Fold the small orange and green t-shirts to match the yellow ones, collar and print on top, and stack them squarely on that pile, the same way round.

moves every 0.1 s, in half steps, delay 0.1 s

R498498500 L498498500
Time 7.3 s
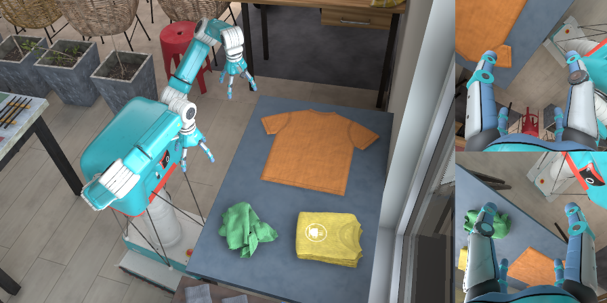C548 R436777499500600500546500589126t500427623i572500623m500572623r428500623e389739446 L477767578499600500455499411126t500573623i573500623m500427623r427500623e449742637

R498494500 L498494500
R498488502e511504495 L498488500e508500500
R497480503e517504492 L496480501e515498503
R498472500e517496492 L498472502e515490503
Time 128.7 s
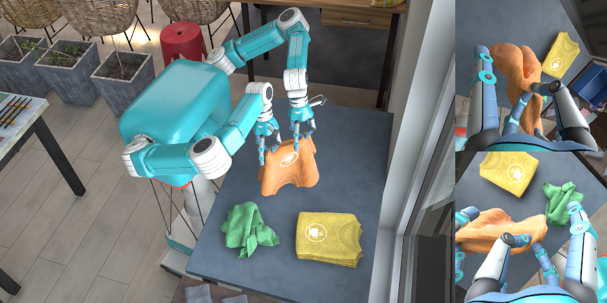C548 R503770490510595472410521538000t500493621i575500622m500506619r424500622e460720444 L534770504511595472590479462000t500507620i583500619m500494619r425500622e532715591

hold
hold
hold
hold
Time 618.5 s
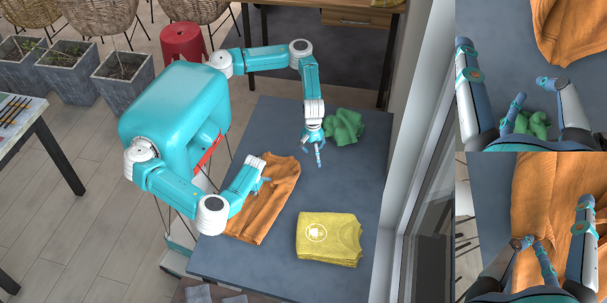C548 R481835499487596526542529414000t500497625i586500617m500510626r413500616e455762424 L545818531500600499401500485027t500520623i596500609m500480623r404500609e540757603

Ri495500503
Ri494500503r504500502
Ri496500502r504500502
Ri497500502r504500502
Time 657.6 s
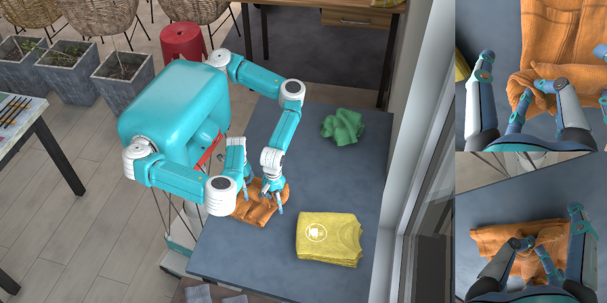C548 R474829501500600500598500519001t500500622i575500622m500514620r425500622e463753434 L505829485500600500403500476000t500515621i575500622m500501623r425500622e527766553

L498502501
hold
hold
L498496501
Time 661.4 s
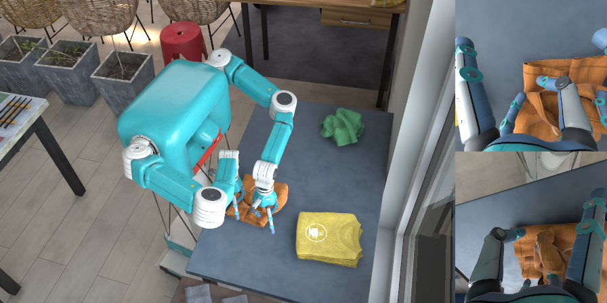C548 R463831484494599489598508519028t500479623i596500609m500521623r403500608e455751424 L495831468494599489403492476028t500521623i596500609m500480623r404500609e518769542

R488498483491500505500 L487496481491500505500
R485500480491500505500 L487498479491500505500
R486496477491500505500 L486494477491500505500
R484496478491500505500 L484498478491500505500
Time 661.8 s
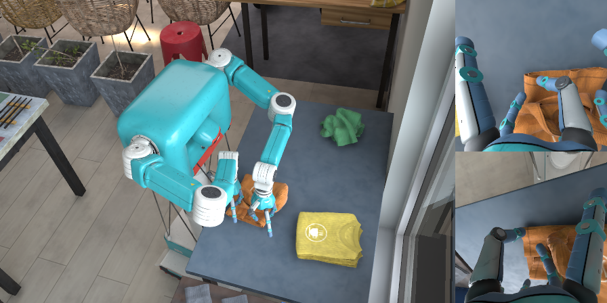C548 R461831479490598483598513518028t500479623i596500609m500520623r403500608e455749424 L493831463490598483404486477028t500521623i596500609m500480623r404500609e516771542

R486496477489500506500 L485498480491500505500
R486498477489500506500 L485496480489500506500
R487498479491500505500 L487496479489500506500
R487498479491500505500 L486496477491500505500
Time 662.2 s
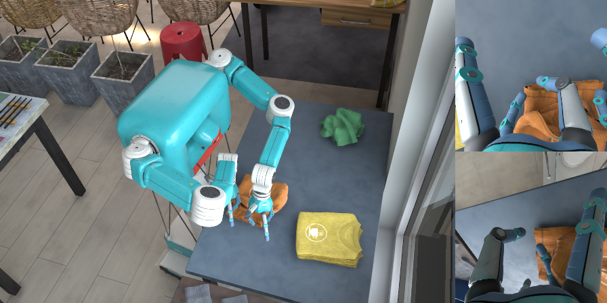C548 R458831474486596476597518517028t500479623i596500609m500520623r403500608e454748423 L489831458486596476404481478028t500521623i596500609m500480623r404500609e515772540

R486498477489500506500 L484498478491500505500
R485498480491500505500 L485498480489500506500
R487496481491500505500 L487498481491500505500
R488496483491500505500 L488496483493500504500
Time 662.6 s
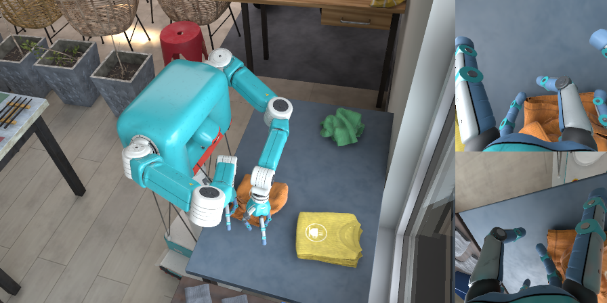C548 R455831469482594470596523516028t500479623i596500609m500520623r403500608e454748422 L487831454482594470405475480028t500521623i596500609m500480623r404500609e513774539

R489498487 L489496487495500504500
R493498492496500501500 L493496492494500502500
R496498495 L497498497
hold
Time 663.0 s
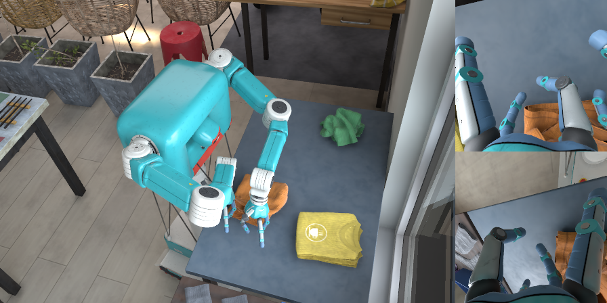C548 R453831467480592466596526515028t500479623i596500609m500520623r403500608e453747422 L485831451480592466406473481028t500521623i596500609m500480623r404500609e511775539

hold
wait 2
R497496499498500501500 L496496495499498503500
R494496494497500503500 L492494490497498503500
R492496488495500504500 L489494487495500504500
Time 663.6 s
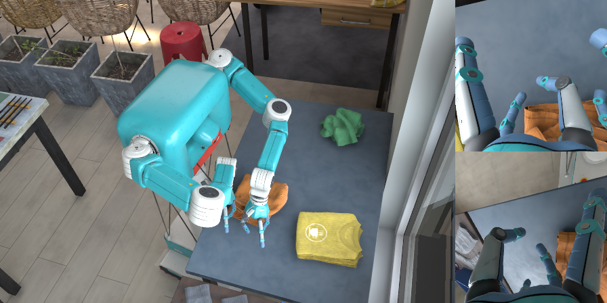C548 R453831466480592466595526514028t500479623i596500609m500520623r403500608e453747422 L485831450480592466406472481028t500521623i596500609m500480623r404500609e511775538

R490494484492502503500 L489494485494500502500
R488494483492500503500 L488494483492500503500
R488494483493500504500 L487492481493500504500
R488494483493500504500 L488492483493500504500
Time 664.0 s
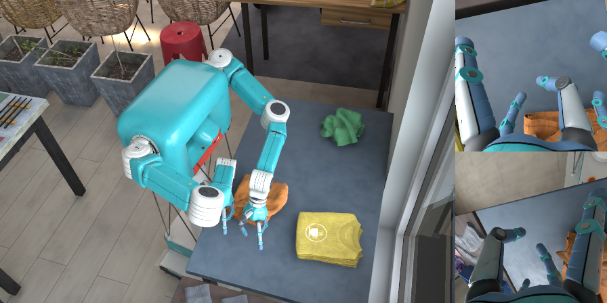C548 R451830463478590462595529513028t500479623i596500609m500520623r403500608e453746422 L483830447478590462407469482028t500521623i596500609m500480623r404500609e509776537

R488492483493500504500 L488492483493500504500
R489494487495500504500 L491494486494500502500
R492496490494500502500 L492494490496500501500
R496496495
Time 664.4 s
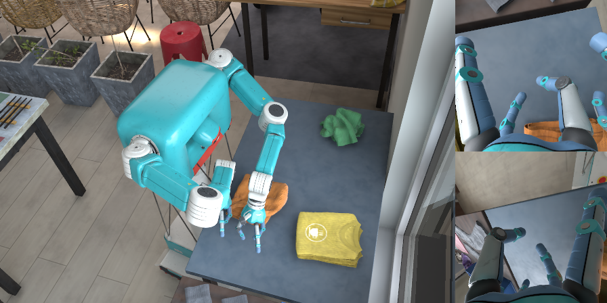C548 R449829459475587458594533511028t500479623i596500609m500520623r403500608e452746421 L480829443475587458408465483028t500521623i596500609m500480623r404500609e507777536

L497496499498500501500
L498498501
R498498501
hold
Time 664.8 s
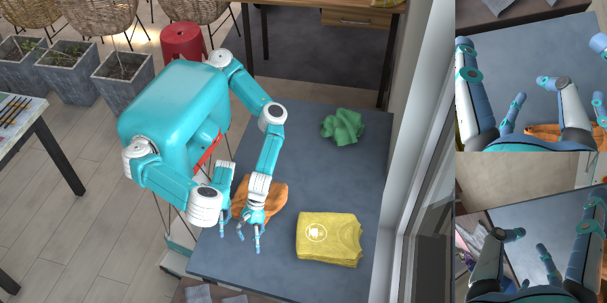C548 R448829459475586456594533511028t500479623i596500609m500520623r403500608e452745421 L480829442475587457408465484028t500521623i596500609m500480623r404500609e507777536

hold
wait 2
R501486502501502497500 L503486503499502498500
R501472504504504494500 L508472506501504497500
R505458509506508492500 L514460510501506496500
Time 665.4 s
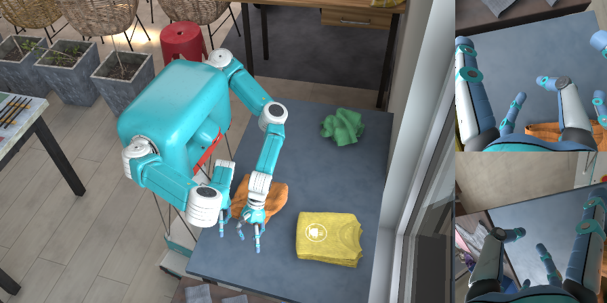C548 R449827459475587457594532510028t500479623i596500609m500520623r403500608e452745420 L481827443475587457407465485028t500521623i596500609m500480623r404500609e508776536

R507454514507510489500 L520456516502508493500
R512462523513514487500 L527458524504514488500
R517472532516518484500 L534468531511520483500
R521480542518520483500e496486501 L536476536514524480500
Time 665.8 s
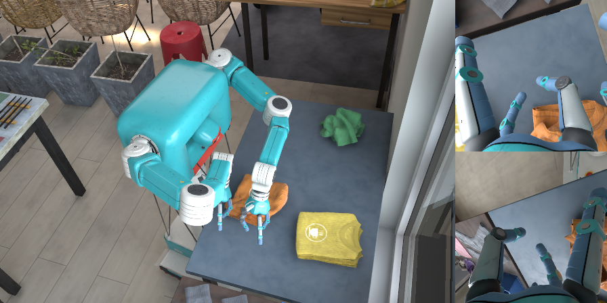C548 R451819463480592466597523504028t500479623i596500609m500520623r403500608e448739418 L486819447477589461404472492028t500521623i596500609m500480623r404500609e512771537

R523484549518518483500 L538480542514524480500
R527488554518518483500 L535484547513522481500
R526492557518520483500 L528490545513524483500
R526498557518520483500 L523496543512524485500
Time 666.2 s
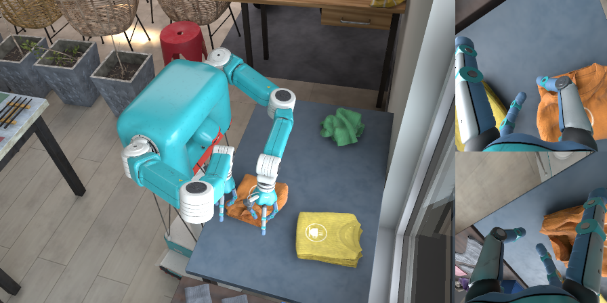C548 R457817474488597481599511492028t500479623i596500609m500520623r403500608e448737419 L494816456485595474401486506028t500521623i596500609m500480623r404500609e516764540

R525500555518518485500 L519500542510524486500
R525502555517518488500 L516500541511522488500
R523504554516516490500 L512502536511520488500
R517506543514512491500 L509502527508516491500
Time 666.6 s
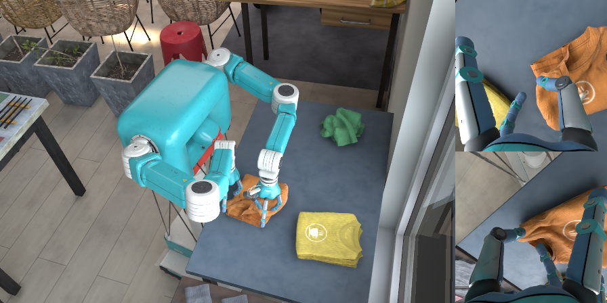C548 R463818486496600494598503479028t500479623i596500609m500520623r403500608e452740422 L498816465490598484403494523028t500521623i596500609m500480623r404500609e520761543

R510504530510508492500 L506502517504512494500
R505502515505504496500 L501500510
hold
hold
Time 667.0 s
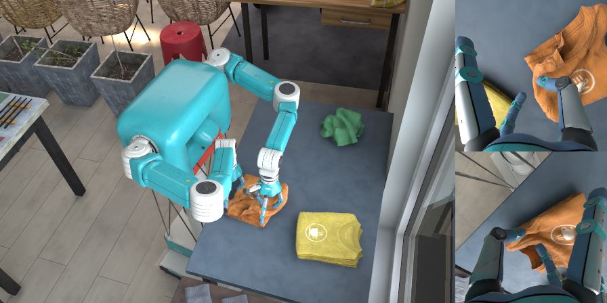C548 R465819491500600500597501474028t500479623i596500609m500520623r403500608e454743424 L499817468493599488405497530028t500521623i596500609m500480623r404500609e521761544

hold
R494496496500498500500t500499501m500501500 L496498501500496500500t500507500m500493500
R491498492500494500500 L492498503501488502500
R485498488499488498500t500499500 L489498506503480503500e501508502
R482498485499484498500 L487498506503476503500e501508502
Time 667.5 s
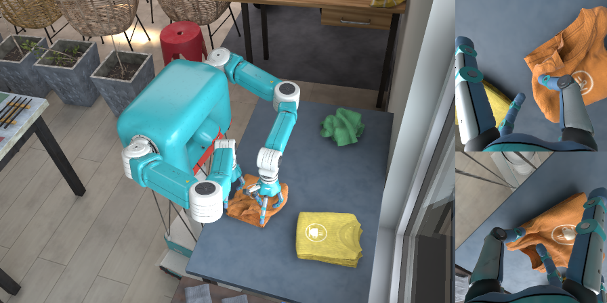C548 R465819490500600501597501476029t500478623i596500609m500521623r403500608e454743423 L499817469493599488403496526037t500526623i596500609m500475623r404500609e521761544

R480498484498480501500 L485500505503472503500e498510501
R479498482498480501500 L483500506501468504500m500499500e500504500
R478498480500480500500 L480502509501466504500e501506502
R478498480500478500500 L480504509503466503500
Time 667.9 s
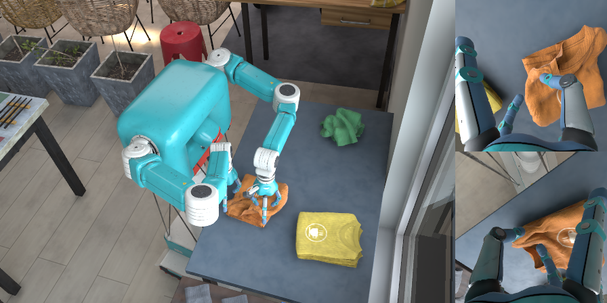C548 R461819487500600500599500489030t500478623i596500609m500521624r403500608e451742420 L496817470493599488400493505042t500528623i596500609m500473623r404500609e521762544

R479498482500476500500 L477504508503466503500
R480500484500476500500 L477504508503468503500
R485498486500482500500 L483502506503476503500
R490498491499488498500 L489500504503484501500
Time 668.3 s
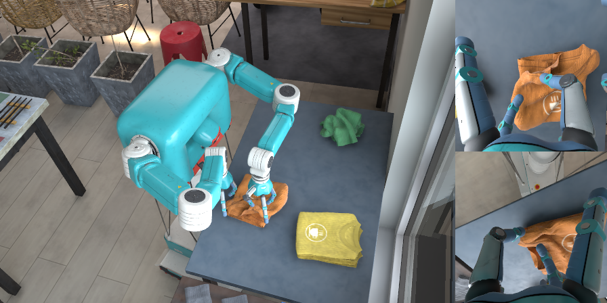C548 R456819483500600500600500507030t500478623i596500609m500521624r403500608e446741416 L492819471494599488402491480042t500528623i596500609m500472623r404500609e521763544

R492498496500490500500e498484501 L491500503501490502500
R490502508501486502500e519432536 L491500503501490502500
R489504510501484502500e531368578 L491500503500490500500
R491498492498490501500e520334607 L491500503502490499500
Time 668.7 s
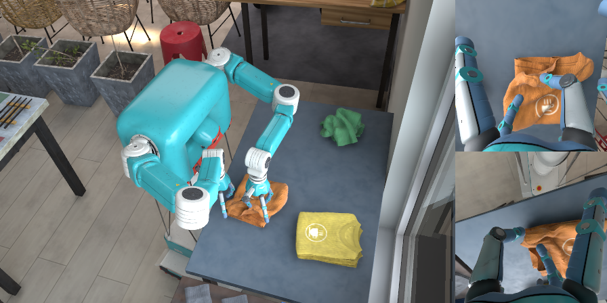C548 R455820482500600501599500516030t500478623i596500609m500521624r403500608e446735417 L489819472493599489405490470042t500528623i596500609m500472623r404500609e520764544

R495492480497492499500e507338633 L491502503503486501500
R494494483499488498500e505370652 L488512502503480501500
R497496492500488500500e504422617 L491522503503484501500
R499496498e501472552 L494530502502494499500
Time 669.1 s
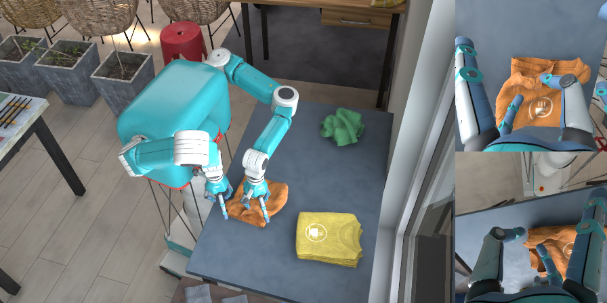C548 R453820480501600500597500525030t500478623i596500609m500521624r403500608e450703445 L488821472494599490409490460042t500528623i596500609m500472623r404500609e519765543

R497498499 L497534499502498499500
L499526498502500499500
L501514502
hold
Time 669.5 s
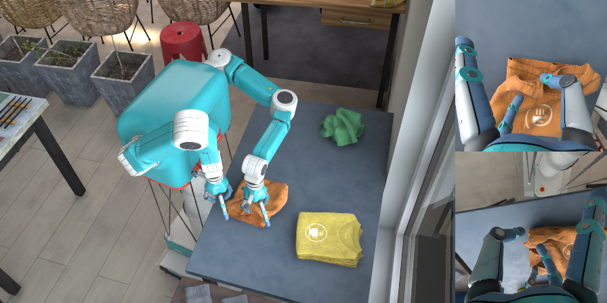C548 R453819479500600500596500527030t500478623i596500609m500521624r403500608e449699451 L487828472494599491410491457042t500528623i596500609m500472623r404500609e518769543

hold
Lt500499500m500502500
Lt500495500m500505500
Lm500505500
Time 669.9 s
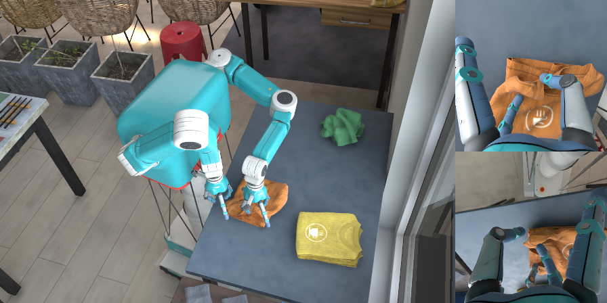C548 R453819479500600500596500527030t500478623i596500609m500521624r403500608e449699451 L487829472495599491410491457041t500527623i596500609m500473623r404500609e518769543

Lt500495500m500505500
Lt500495500m500505500
Lt500495500m500505500
Lt500495500m500505500
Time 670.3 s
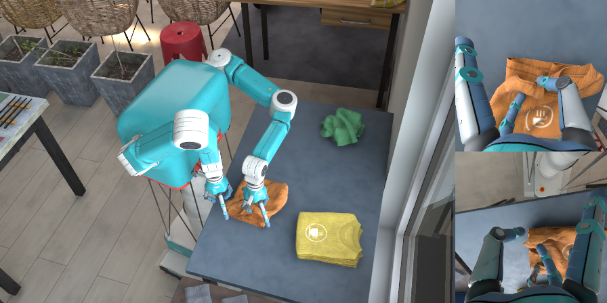C548 R453819479500600500596500527030t500478623i596500609m500521624r403500608e449699451 L487829472494599491410491457028t500520623i596500609m500479623r404500609e518769543

Lt500495500m500506500
Lt500495500m500506500
Lt500495500m500506500
Lt500495500m500506500
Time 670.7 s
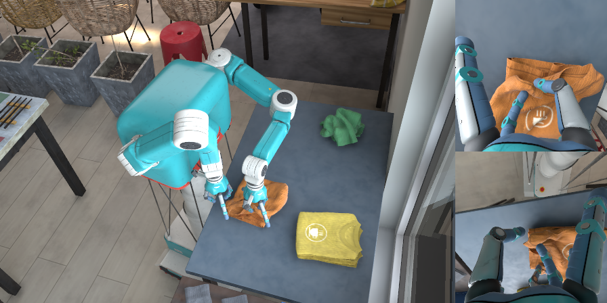C548 R453819479500600500596500527030t500478623i596500609m500521624r403500608e449699451 L487829472494599491410491457016t500514623i596500609m500485624r404500609e518769543

Lt500495500m500506499
Lt500495500m500506499
Lt500495500m500506500
Lt500495500m500505500
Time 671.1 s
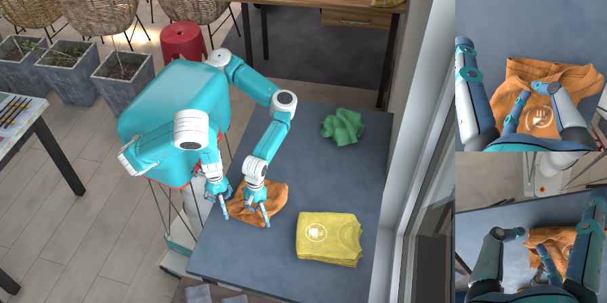C548 R453819479500600500596500527030t500478623i596500609m500521624r403500608e449699451 L487829472494599491410491457004t500509623i596500609m500491623r404500609e518769543

Lt500495500m500506500
Lt500494499m500508501
Lt500493499m500509500
Lt500494497m500511496
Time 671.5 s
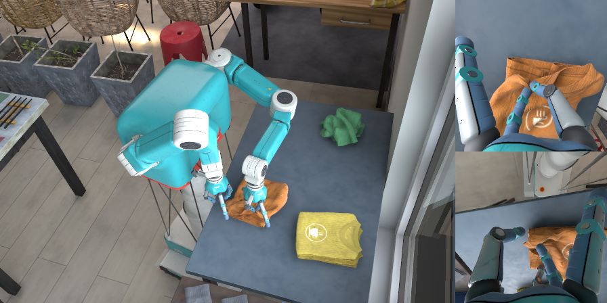C548 R453819479500600500596500527030t500478623i596500609m500521624r403500608e449699451 L487829472494599491410491457000t500506625i596500609m500493627r404500609e518769543

Lt500481487i497500502m500532480r503500502
Lt500470476i495500504m500547461r505500504
Lt500465469i495500504m500552448r505500504
Li495500504r505500504
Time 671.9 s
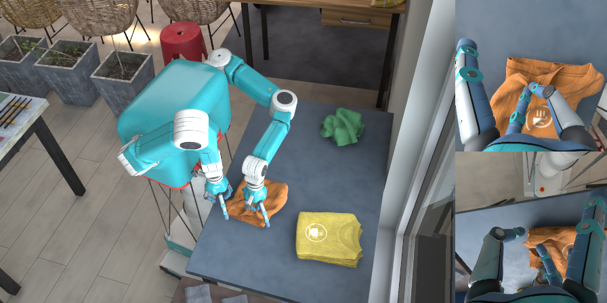C548 R453819479500600500596500527030t500478623i596500609m500521624r403500608e449699451 L487829472494599491410491457000t500504624i592500611m500495627r407500611e518769543

Lt500468471i495500504m500550448r505500504
Li494500504r506500504
Li494500504r506500504
Li494500504r506500504
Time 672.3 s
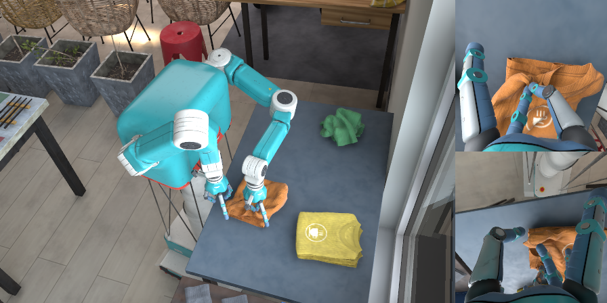C548 R453819479500600500596500527030t500478623i596500609m500521624r403500608e449699451 L487829472494599491410491457000t500504624i586500616m500496627r413500616e518769543

Li494500503r506500503
Li494500503r506500503
Li494500503r506500503
Li495500502r505500502
hold
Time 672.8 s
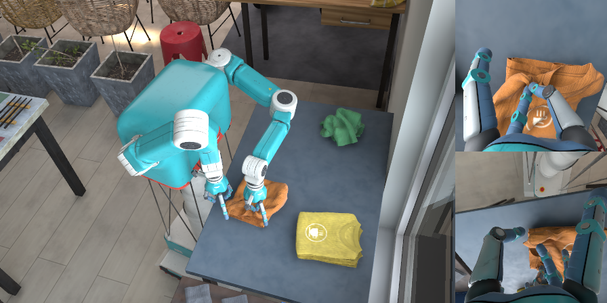C548 R453819479500600500596500527030t500478623i596500609m500521624r403500608e449699451 L487829472494599491410491457000t500504624i577500621m500496627r423500621e518769543

Li498500501r502500501
hold
hold
hold
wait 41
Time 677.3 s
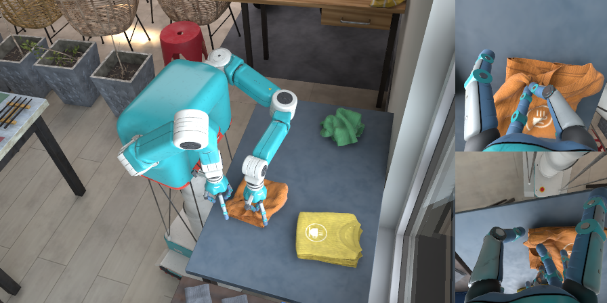C548 R453819479500600500596500527030t500478623i596500609m500521624r403500608e449699451 L487829472494599491410491457000t500504624i575500622m500496627r425500622e518769543

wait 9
L497494499498500501500
L499488496496500501500
L501484491494500502500
L500484487494500502500
L501490485492500503500
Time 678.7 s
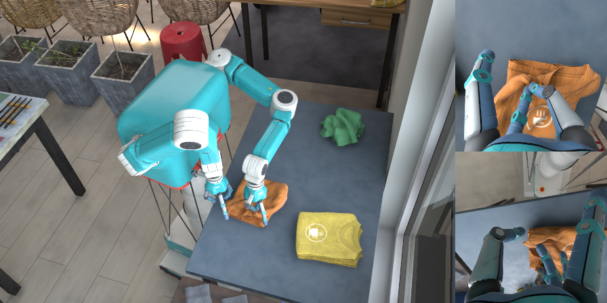C548 R453819479500600500596500527030t500478623i596500609m500521624r403500608e449699451 L487827471493599489410489457000t500504624i575500622m500496627r425500622e518768543

L501494485493500504500
L503498484493500504500
L502498482493500504500
L502500480492500503500
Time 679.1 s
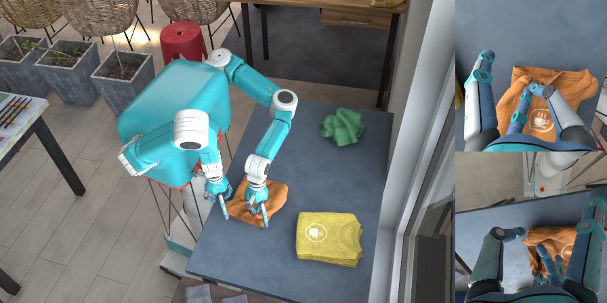C548 R453819479500600500596500527030t500478623i596500609m500521624r403500608e449699451 L488826468491598484411485458000t500504624i575500622m500496627r425500622e518769543

L502500480494500502500
L503502484496500501500
L501502489497500503500
L501500496
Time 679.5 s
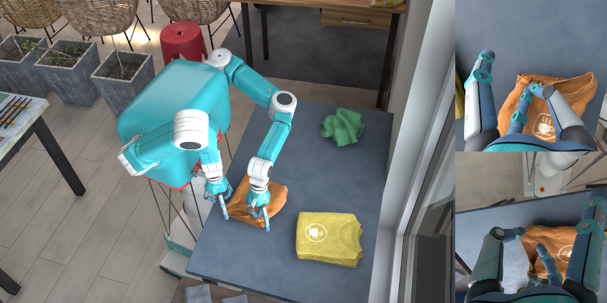C548 R453819479500600500596500527030t500478623i596500609m500521624r403500608e449699451 L489827464489597480411481458000t500504624i575500622m500496627r425500622e517770542

L499498498498500501500
L498496501
hold
hold
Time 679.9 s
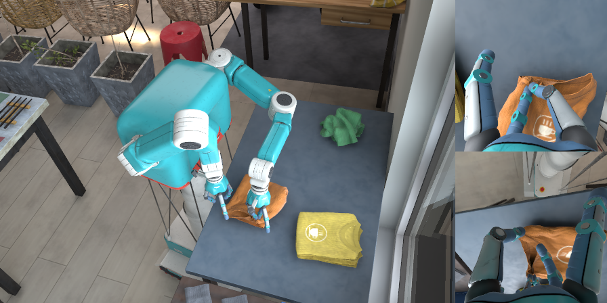C548 R453819479500600500596500527030t500478623i596500609m500521624r403500608e449699451 L489827463488597479411480458000t500504624i575500622m500496627r425500622e517770542

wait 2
L500498500
L504500499
L505502496502500499500
L507504496
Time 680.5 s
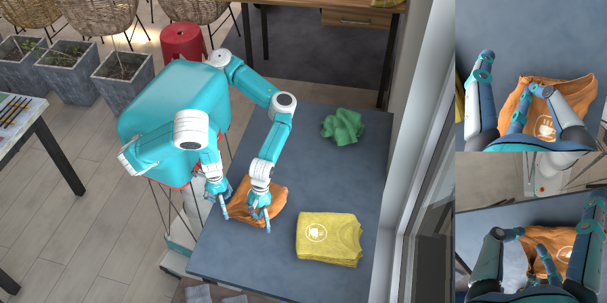C548 R453819479500600500596500527030t500478623i596500609m500521624r403500608e449699451 L489827463488597479411480458000t500504624i575500622m500496627r425500622e517771542

L507506496501500497500
L504510499501500497500
L500510500503500497500
L498510501
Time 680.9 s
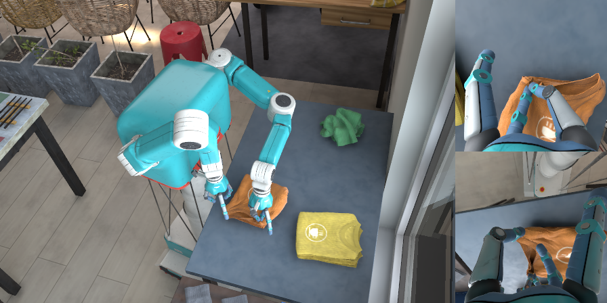C548 R453819479500600500596500527030t500478623i596500609m500521624r403500608e449699451 L491829462489598481411482458000t500504624i575500622m500496627r425500622e516771541

L497508499502500499500
hold
hold
hold
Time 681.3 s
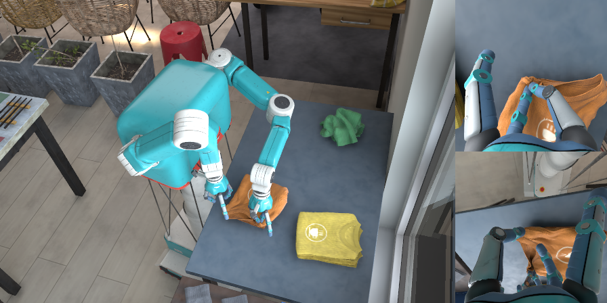C548 R453819479500600500596500527030t500478623i596500609m500521624r403500608e449699451 L491831462490598482411483458000t500504624i575500622m500496627r425500622e515772540

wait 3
Lt500471475i502500499m500546455r498500499
Lt500486488i510500495m500529477r491500495
Lt500506498i515500491m500504492r485500491
Lt500513499m500485498r485500491
Lt500514500i511500492m500485495r489500492
Lt500511501i508500494m500485497r493500494
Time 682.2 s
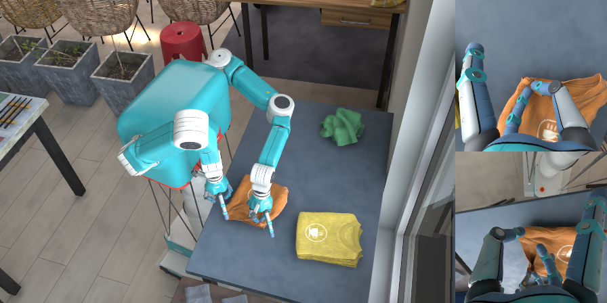C548 R453819479500600500596500527030t500478623i596500609m500521624r403500608e449699451 L491831462490598482411483458007t500512622i588500614m500492624r410500614e515772540

Lt500503501m500493500r495500496
Li504500497m500499501r497500498
Lt500498500r498500499
hold
hold
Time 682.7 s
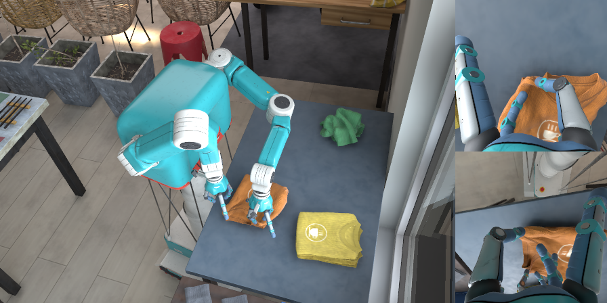C548 R453819479500600500596500527030t500478623i596500609m500521624r403500608e449699451 L491831462490598482411483458021t500517623i597500608m500483623r404500608e515772540

hold
L497498499498500501500
L498498494496500501500
L495498487495500504500
L493498479491500505500
L490496472487500506500
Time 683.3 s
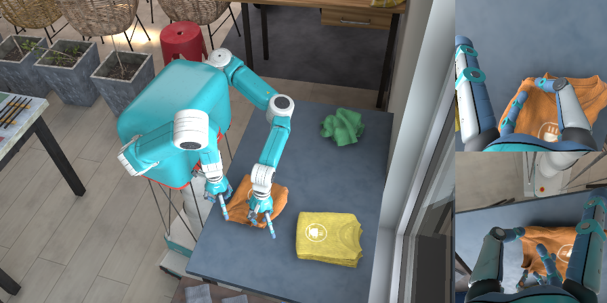C548 R453819479500600500596500527030t500478623i596500609m500521624r403500608e449699451 L490831460488597480411481458020t500517623i597500608m500483623r404500609e514772540

L490492465486500507500
L494484470487504506500
L503474484492510501500
L511464496494516496500
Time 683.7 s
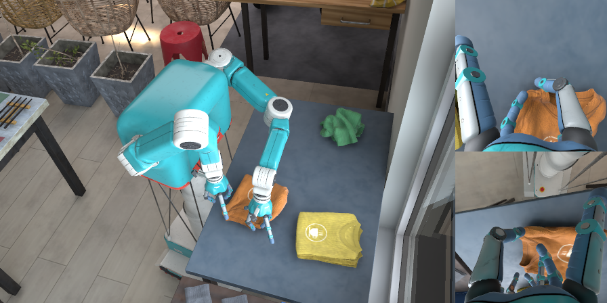C548 R453819479500600500596500527030t500478623i596500609m500521624r403500608e449699451 L489830453483594471412473461020t500517623i597500608m500483623r404500609e513773539

L517456501496518495500
L520458502498518494500
L518468504500520494500
L520478508504522492500
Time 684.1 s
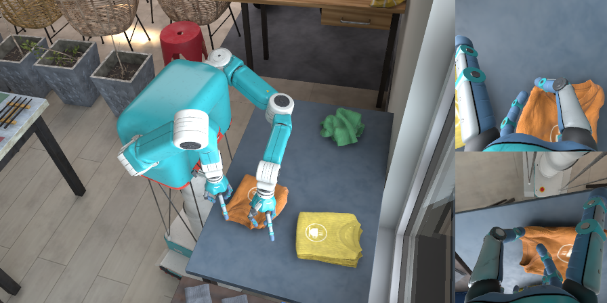C548 R453819479500600500596500527030t500478623i596500609m500521624r403500608e449699451 L492822453483594471407475473020t500517623i597500608m500483623r404500609e514769539

L523484511506524492500
L524488515508526493500
L525490519508526493500
L525490523508526493500
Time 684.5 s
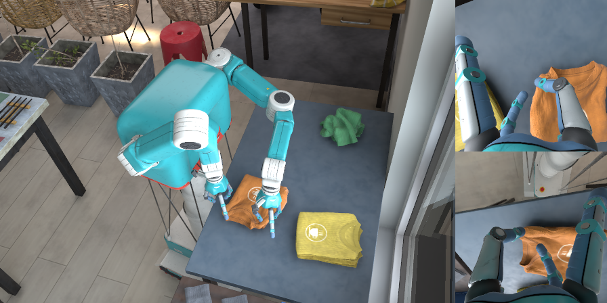C548 R453819479500600500596500527030t500478623i596500609m500521624r403500608e449699451 L497819455483596478403480490020t500517623i597500608m500483623r404500609e515765539

L529490530508526493500
L531492534508524493500
L529494536508524493500
L529494536506524494500
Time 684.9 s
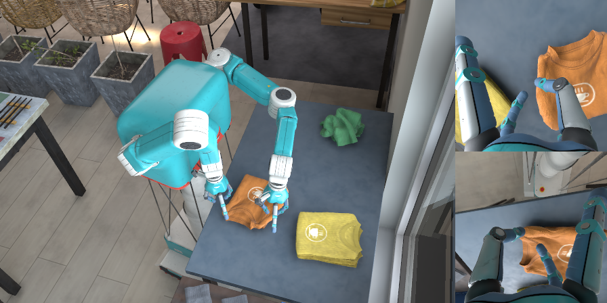C548 R453819479500600500596500527030t500478623i596500609m500521624r403500608e449699451 L503817461484598487401485507020t500517623i597500608m500483623r404500609e517763540

L526496533506520494500
L520496527505514496500
L513496521505510496500
L509498514503508497500
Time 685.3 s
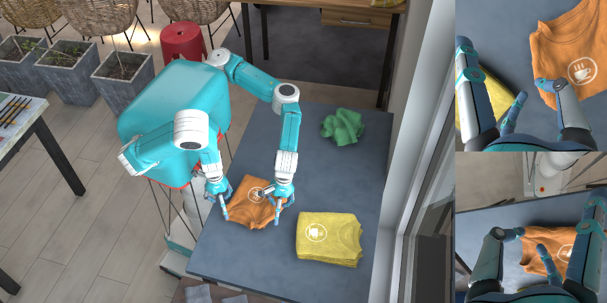C548 R453819479500600500596500527030t500478623i596500609m500521624r403500608e449699451 L509817469486599493403488521020t500517623i597500608m500483623r404500609e521762544

hold
L499496503500500500500
L498496501
hold
R501498504500502500500t500494500m500506499 Lt500509500m500491500
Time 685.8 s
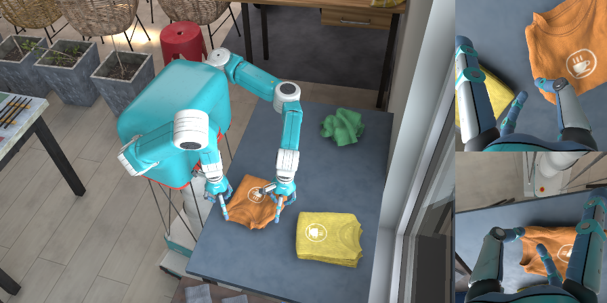C548 R453819479500600500596500527030t500478623i596500609m500521624r403500608e449699451 L510817470487599495404489525020t500517623i597500608m500483623r404500609e521761545

R507498508499508498500 L498498501502502499500t500515500m500485500
R516498516499518498500m500506500 L496498501504506499500
R522498522499526496500 L496498501505510496500
R525500525499530496500 L496500501505510496500
